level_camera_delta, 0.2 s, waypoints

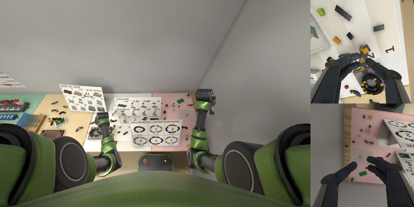R 342 694 350, 0 100 0, -98 0 -21, 23, tips 0 -21 146, 12 19 147, -12 19 147. L -422 939 256, 0 100 4, -44 4 -90, 13, tips 0 17 146, 12 -14 147, -12 -13 147. Base. Head 0 59. Camera 1029, 0 86 51, 100 0 0

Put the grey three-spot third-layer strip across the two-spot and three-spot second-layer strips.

R500500499500501500501t500500500i500500500m500500501 L425500530499504501487t500495499i500504499m500503500 B500500500
